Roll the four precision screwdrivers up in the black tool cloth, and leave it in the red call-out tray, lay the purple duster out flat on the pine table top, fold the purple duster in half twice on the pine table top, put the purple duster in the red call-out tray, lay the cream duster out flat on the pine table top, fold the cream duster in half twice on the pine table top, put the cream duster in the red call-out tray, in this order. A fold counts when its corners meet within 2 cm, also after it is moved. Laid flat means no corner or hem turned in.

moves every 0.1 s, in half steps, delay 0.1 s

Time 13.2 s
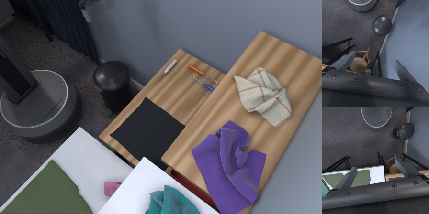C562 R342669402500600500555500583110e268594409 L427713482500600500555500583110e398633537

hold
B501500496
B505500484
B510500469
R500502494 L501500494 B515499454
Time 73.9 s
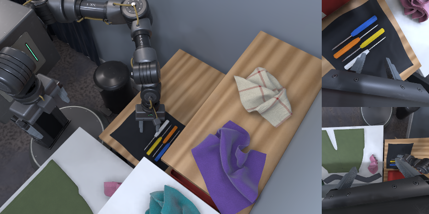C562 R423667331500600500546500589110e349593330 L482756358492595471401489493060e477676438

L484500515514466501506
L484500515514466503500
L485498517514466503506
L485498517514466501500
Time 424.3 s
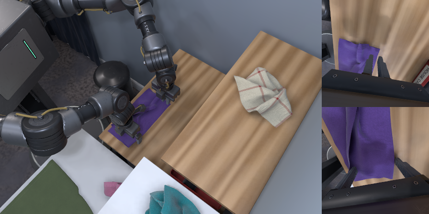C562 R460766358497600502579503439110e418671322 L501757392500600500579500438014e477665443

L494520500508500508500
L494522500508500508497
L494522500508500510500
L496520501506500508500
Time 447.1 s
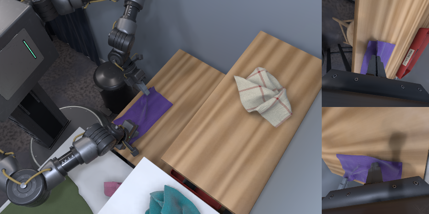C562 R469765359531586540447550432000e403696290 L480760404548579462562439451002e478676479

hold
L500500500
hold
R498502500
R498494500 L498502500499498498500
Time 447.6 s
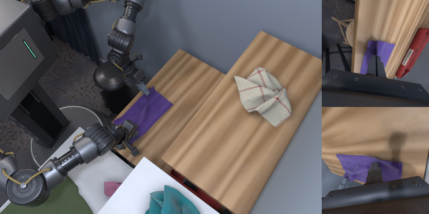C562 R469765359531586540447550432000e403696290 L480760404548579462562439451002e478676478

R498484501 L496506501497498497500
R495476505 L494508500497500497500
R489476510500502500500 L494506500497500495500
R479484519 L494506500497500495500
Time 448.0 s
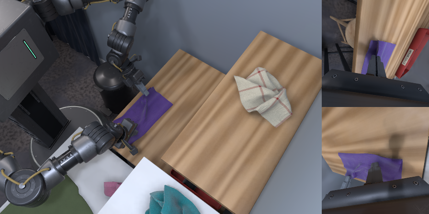C562 R468761360531587539447550432000e403694290 L479761404550577461561436453002e478679478

R468490527 L494506500497500495500
R459496533 L494506500497500497500
R455498538 L496506499497500497500
R457502539 L496506499
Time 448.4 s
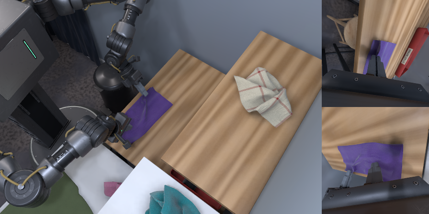C562 R460760366531586539446550432000e402695289 L478763404552575459559434454002e478682479

R463504534 L498506500
R471508524 L498506500
R482512516 L498506500
R489514510 L498504500
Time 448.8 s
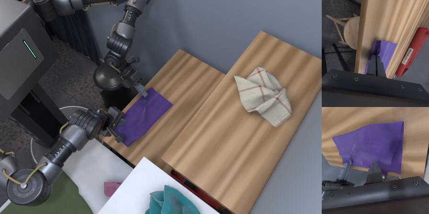C562 R454761371531586539446550432000e403696290 L478764404552575459559433454002e478683479

R494516507 L498504500
R495516503 L498506500
R496514501 L498508500
R498510501 L498508501500500500500
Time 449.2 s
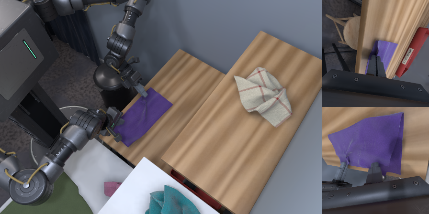C562 R453764372531587539446550432000e403699291 L478764404553574459558433454002e478684480

hold
hold
hold
R502504499500500502500
R502504499500498502500
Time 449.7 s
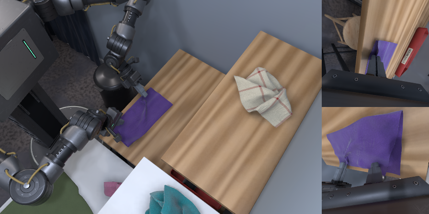C562 R453765372531586539447550432000e402699291 L478764404554574459558432455002e477685480

R498504493
R495504488
R494504484
R492504483
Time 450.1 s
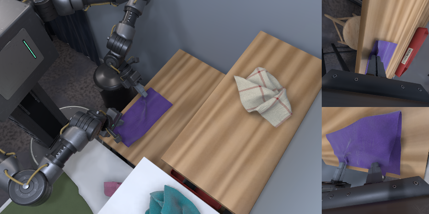C562 R452765371530587540447550432000e402699290 L478764404553574458558432455002e477685480

R492504483
R492504483
R492504483
R490504483
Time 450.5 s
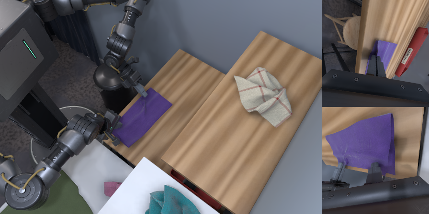C562 R450765368531587540447550432000e399700287 L478764404553574458558432455002e477685480

R490504483
R492504483e493490488
R492504483e491494487
R492504483e492496490
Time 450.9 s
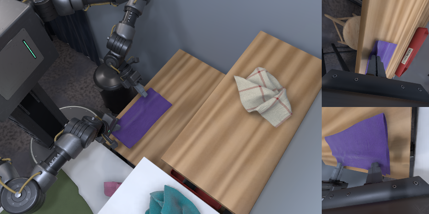C562 R449765365531586540447550432000e398699284 L478764404553574458558432455002e477685480

hold
R498504493
hold
hold
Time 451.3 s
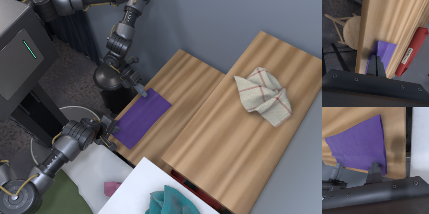C562 R448765364531586540447550432000e397699283 L477764404553574458558432455002e477685480

hold
L500506500503500503500
L502504500503500503510
L502504500503500503506
L502502500501500502508
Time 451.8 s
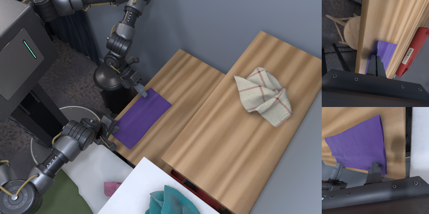C562 R448765364531586540447550432000e397699283 L477764404552575459559433454002e478684479

L502500500
R499506498 L501498502500500500512
L502496500
hold
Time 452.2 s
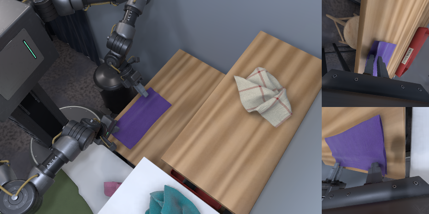C562 R448765364531586540447550432000e397699283 L478763404552575459559434454013e478683479

R499506498498500501500 L500502502
L497498503
L495496505
L492492506
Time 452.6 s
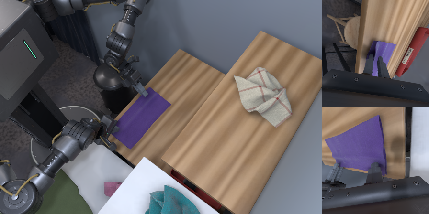C562 R448765364530587540447550432000e397698283 L477763404552575459559434454014e478682479

L490488508
L489486510500500500503
R499504498498500500500 L491486510
R499500498 L493484511502500500508
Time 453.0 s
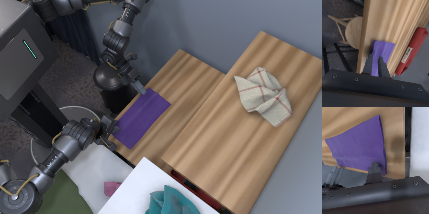C562 R448765364530587540447550432000e397698283 L475760406552575459559434454017e478679478

R499492498 L499480510507500506500e499452487
R500484498 L508474510510500511508
R504476501 L515472512513500516500
R508476502 L517472515513500516508
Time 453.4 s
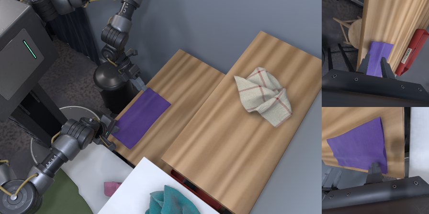C562 R448762363531587539447550431000e397696283 L476755408547580463563441450032e477669478

R518478501 L521470516513498516500
R528484497 L521472514513498516505
R532488496 L524476510514500518500
R536492497 L525482508514500518505
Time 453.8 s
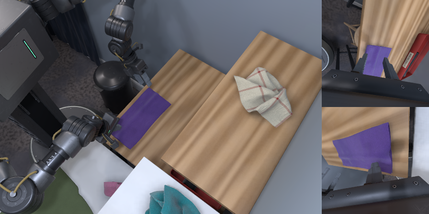C562 R453758363530587539447549431000e399693285 L480750411537588471569453446045e475661482

R540492498 L527486509516500518500
R538492497 L527488509514500518500
R524494496 L517492504509500513500
L506498501
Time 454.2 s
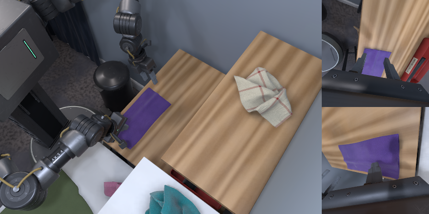C562 R459757363530587539447549431000e401692287 L485747413527594479574466442050e474658482

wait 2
L500500500
hold
R500502500
hold
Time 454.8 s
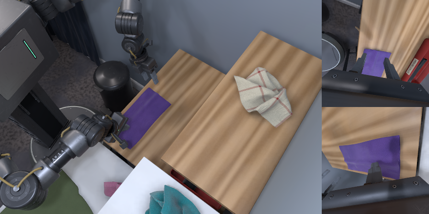C562 R460757363531587539447549431000e401692287 L485747413526594480574467442050e474658482

hold
hold
R500512502
R500524502
R500530502500502500500
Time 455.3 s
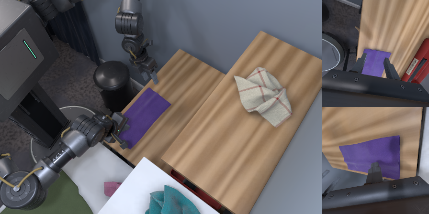C562 R460759363531587539447549431000e401693288 L485747413526594480574467442050e474658482

R500526502
R498522501
R498514501502500500500
R500510500
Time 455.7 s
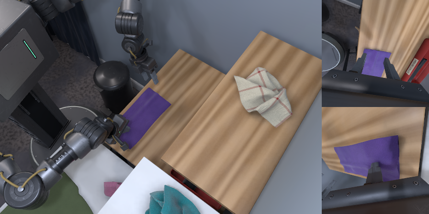C562 R460763363531587539446549432000e401696288 L485747413526594480574467442050e474658482

R500508500
R498506500
R497504497
R494504492
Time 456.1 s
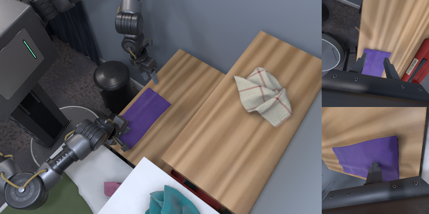C562 R459765363531587539446550432000e401698288 L485747413526594480574467442050e474658482

R491504487
R487504484
R486502482
R484502482
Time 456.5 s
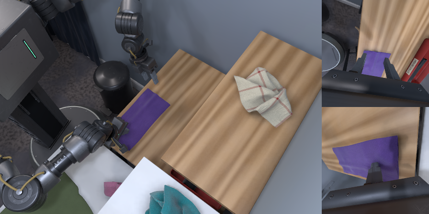C562 R458765361531586540446550432000e398698285 L485747413526594480574467442050e474658482

R484504482
R486504482
R486502482
R486502482
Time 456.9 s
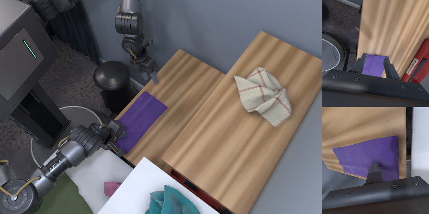C562 R455765358531586540446550432000e396698282 L485747413526594480574467442050e474658482

R486502482
R486502482
R484502482
R486502482
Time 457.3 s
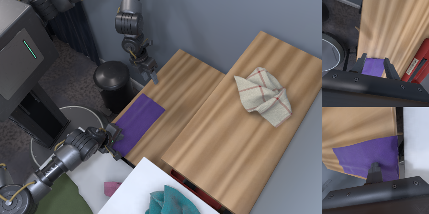C562 R452765354531587539446550432000e393698279 L485747413526594480574467442050e474658482

R487502484
R493502488
R496502493
hold
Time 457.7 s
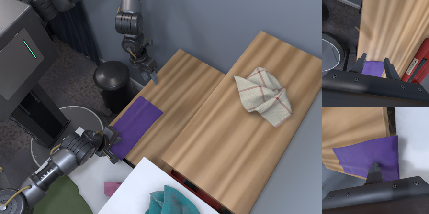C562 R450765352531587540446550432000e391698277 L485747413526594480574467442050e474658482

hold
R497494497500500498500
R495486495503498497500
R494480492505498495500
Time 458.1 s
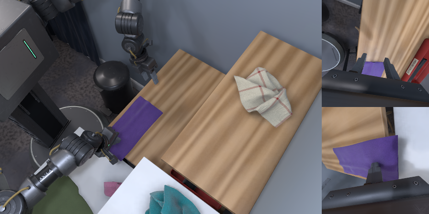C562 R450764351532586540447551432000e390698276 L485747413526594480574467442050e474658482

R493478488506500493510
R488480483510500492500
R483482477515500489520
R478484474517500488500
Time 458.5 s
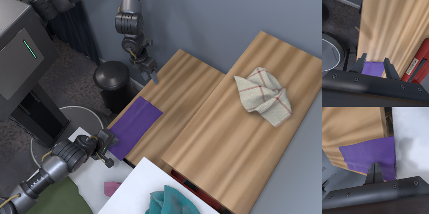C562 R448759348536581546450559436015e382699270 L485747413526594480574467442050e474658482

R475486469516500485515e429512455
R477488469516500485500e428514459
R478490474517500488505
R483498479515500489500
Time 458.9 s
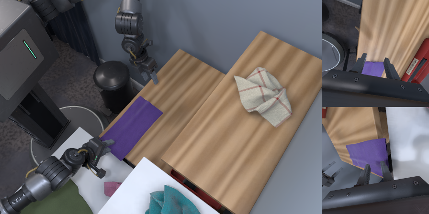C562 R443757343543573554456569443035e371701263 L485747413526594480574467442050e474658482

R486506480513500489506
R489512485513500491500
R489514485513500491505
R491514487513500491500
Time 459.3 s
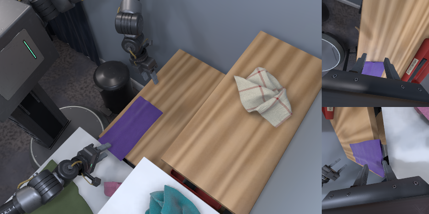C562 R440759339548563561461578450046e358707259 L485747413526594480574467442050e474658482

R491514487511500490500
R494508490
R497504497502500499500
R500500500
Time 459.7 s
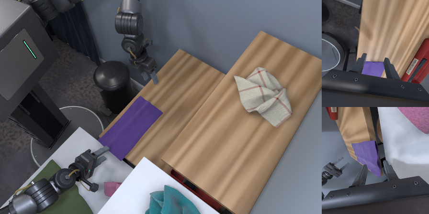C562 R439761337551558564465582454046e353710258 L485747413526594480574467442050e474658482

hold
hold
R502504507
R507508512
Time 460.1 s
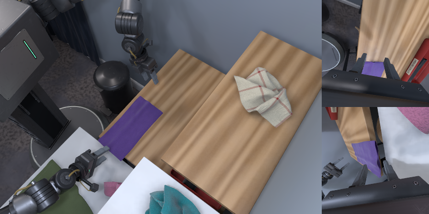C562 R439761337550558564465582454046e353710258 L485747413526594480574467442050e474658482

R511512515
R511512515502500500500
R509512515
R509512515500500498497
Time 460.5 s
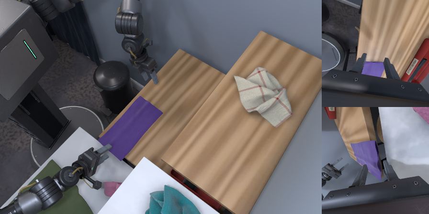C562 R441763340550558565464582455046e356713260 L485747413526594480574467442050e474658482

R508510517500500498497
R509510515
R506506510
hold
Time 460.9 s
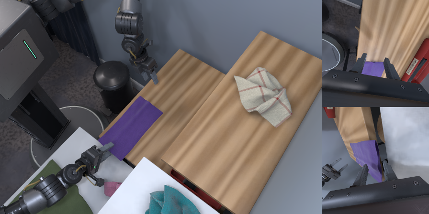C562 R443765343551557565465582455043e358715261 L485747413526594480574467442050e474658482

R500500500
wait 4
R500500500500500500496
hold
R500500500500500500496
hold
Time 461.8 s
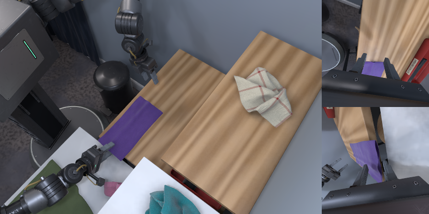C562 R443765343551557565465582455039e358715261 L485747413526594480574467442050e474658482

R498500500500500500496
hold
R500500500500500500496
R500500500500500500496
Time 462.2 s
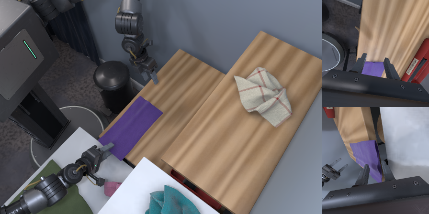C562 R443765343551557565465582455035e358715261 L485747413526594480574467442050e474658482

hold
R500500500500500500496
hold
R500500500500500500496
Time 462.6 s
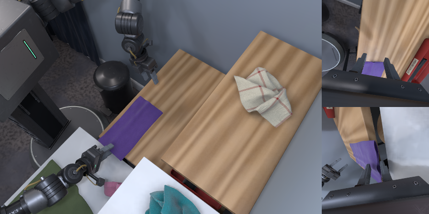C562 R443766343551557565465582455027e358715261 L485747413526594480574467442050e474658482

hold
R500498500500500500496
hold
R500500500500500500496
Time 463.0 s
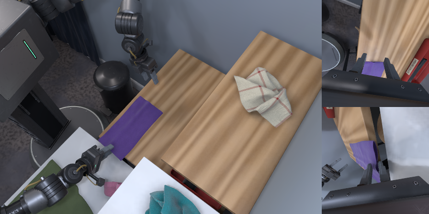C562 R443765343551557565465582455019e358715261 L485747413526594480574467442050e474658482

hold
R500500502500500500496
hold
R500500500500500500497
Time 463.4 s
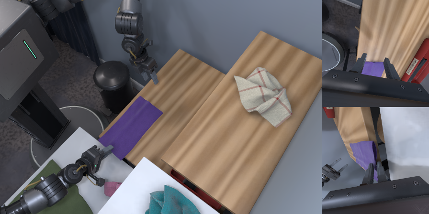C562 R443765343551557565465582455011e358715261 L485747413526594480574467442050e474658482

hold
R500500500500500500497
hold
hold
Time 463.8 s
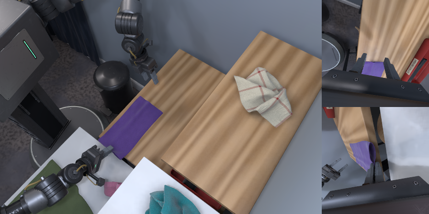C562 R443765343551557565465582455002e358715261 L485747413526594480574467442050e474658482

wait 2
R501488502500500502505 L503500503501500502500
R503478505498500501500 L509500506503500505500
R505472505 L513500507505500505500
R505472505498500501500 L512500509505500505500
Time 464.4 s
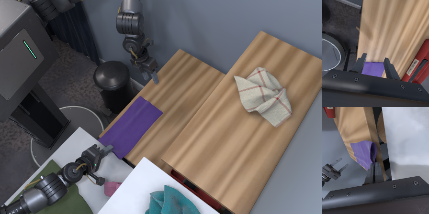C562 R444763343550558564464581454003e360713261 L487747414524595481575469441050e474658483

R504472507497500503500 L512498509505500505500
R506472508497500503500 L510498509503500505500
R511470513495500505500 L513500507503500505500
R514466518492500506500 L513500507505500505500
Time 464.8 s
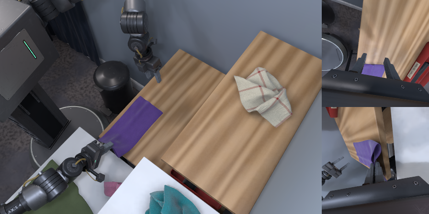C562 R445757345549560563462580453003e364709262 L489747415521596484576474440050e474658483

R517464523492500508500 L513500507505500505500
R519464523492500508500 L513500507503500505500
R520466526492500508500 L510500509503500505500
R522468528492502508500 L512500509505500505500e500492492
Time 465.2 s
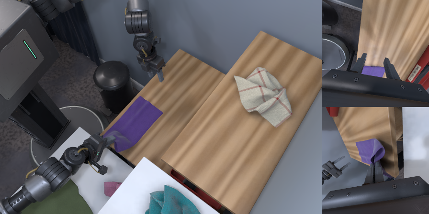C562 R448750349546566559459575448003e374702265 L491747417517598487577478440050e474658483

R524472529492502508500 L510500509505500505500
R525478531490500508500 L513500507505500505500
R527482534490500508500e562458540 L511500507505500505500
R528484536490502508500 L511500507503500505500
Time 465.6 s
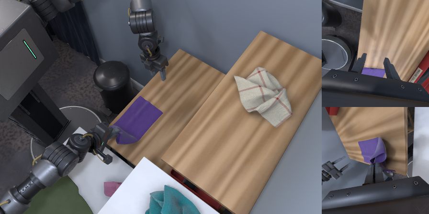C562 R453745355542572555454569444003e386694271 L494747418513599490578483439050e474657481

R529486534490502508500 L507500506
R528486536492500508500 L503500503501500502500
R528486536492500508500
R527490534489502510500
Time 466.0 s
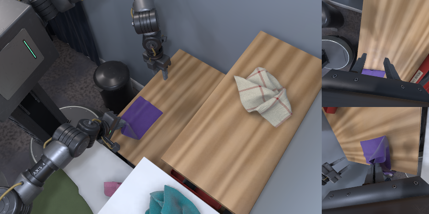C562 R458742362539577550450563441003e394689278 L495747419511599491578486439050e474657481

R527496532490502508500
R527502534490502506500
R527510534492502506500
R527512534492500508500
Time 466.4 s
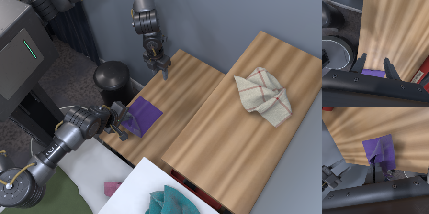C562 R465742370534583544446556437003e405683292 L495747419511599491578486439050e474657480

R527512532492500508500
R527512532492502506500
R523514531492502506500
R523516531492502506500
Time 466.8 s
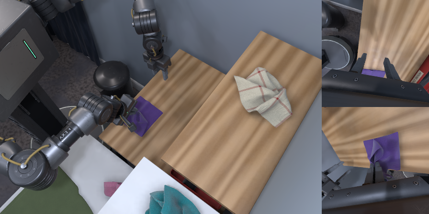C562 R470744376530587539443549434003e412681303 L495747419511599491578486439050e474657480

R522518526492502506500
R519520523
R515522520495500503500
R514524518495500503500
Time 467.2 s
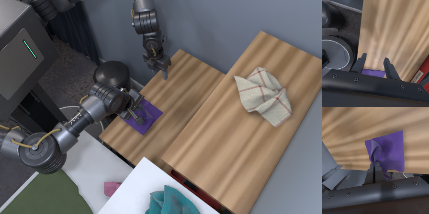C562 R475748382527590535440544433003e416681313 L495747419511599491578486439050e474657480

R515524516495502503500
R514524518497502503500
R514524520497502503500
R514522518
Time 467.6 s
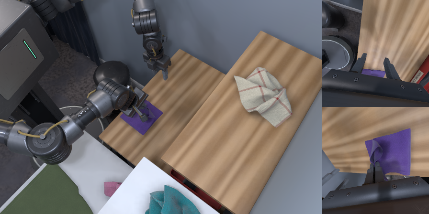C562 R478753385525591532439540432003e418683321 L495747419511599491578486439050e474657480

R510514511498500501500
hold
hold
hold
